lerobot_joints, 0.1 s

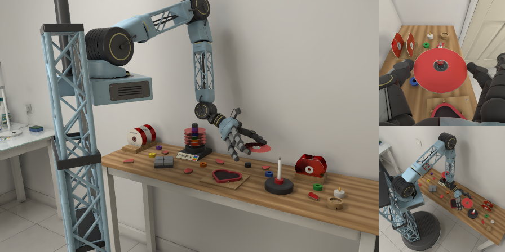R joints -24 68 -13 123 74 -53 105, 604 -138 969, 39 -80 -46, -90 -44 0, 117, tips 0 -73 176, 30 116 164, 0 66 178, -30 116 164. Torso joints 756. Camera -195 -1181 1403, 42 87 -25, 90 -44 -3
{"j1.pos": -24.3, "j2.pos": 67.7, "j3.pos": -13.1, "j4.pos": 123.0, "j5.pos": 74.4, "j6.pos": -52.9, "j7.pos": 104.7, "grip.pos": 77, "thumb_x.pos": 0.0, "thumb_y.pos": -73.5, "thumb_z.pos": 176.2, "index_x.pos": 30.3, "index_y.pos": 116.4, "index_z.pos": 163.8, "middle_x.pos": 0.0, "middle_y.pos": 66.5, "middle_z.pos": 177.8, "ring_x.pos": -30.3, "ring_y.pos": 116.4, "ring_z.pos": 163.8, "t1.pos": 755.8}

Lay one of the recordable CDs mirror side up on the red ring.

{"j1.pos": -21.5, "j2.pos": 69.6, "j3.pos": -16.1, "j4.pos": 118.8, "j5.pos": 74.7, "j6.pos": -51.8, "j7.pos": 102.6, "grip.pos": 67, "thumb_x.pos": 0.0, "thumb_y.pos": -71.0, "thumb_z.pos": 176.7, "index_x.pos": 30.3, "index_y.pos": 116.8, "index_z.pos": 163.6, "middle_x.pos": 0.0, "middle_y.pos": 62.0, "middle_z.pos": 178.7, "ring_x.pos": -30.3, "ring_y.pos": 116.8, "ring_z.pos": 163.6, "t1.pos": 754.7}
